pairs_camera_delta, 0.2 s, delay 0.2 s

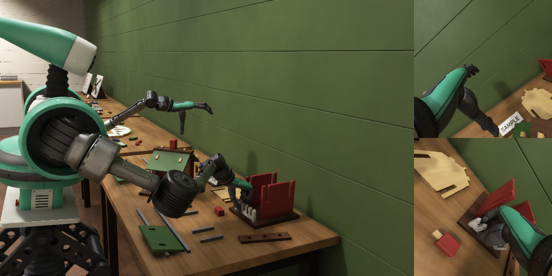R 125 257 1303, 13 98 16, 81 -19 55, 5, tips 15 39 124, 23 60 124, 6 58 125, -10 43 55, -22 42 51. L -41 -61 1516, 50 79 35, -81 57 -11, 96, tips 15 29 113, 21 -122 113, 4 -123 114, -13 -123 110, -29 -120 90. Base. Camera 576, 2 -97 -23

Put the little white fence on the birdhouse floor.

R: position x=-1 y=+2 z=+1 rotation rx=+0.0 ry=-0.2 rz=+0.4 grip=-5 thumb thumb_x=-1 thumb_y=+12 thumb_z=-5 index index_x=-1 index_y=-6 index_z=-2 middle middle_x=+0 middle_y=-5 middle_z=-2 ring ring_x=+0 ring_y=-1 ring_z=+0 little little_x=+0 little_y=+0 little_z=+0 | L: position x=+0 y=+0 z=+0 thumb thumb_x=+0 thumb_y=+0 thumb_z=+0 middle middle_x=+0 middle_y=-1 middle_z=-1 little little_x=+0 little_y=+0 little_z=+0 | base forward=+0 left=+0 turn_left=+0.0
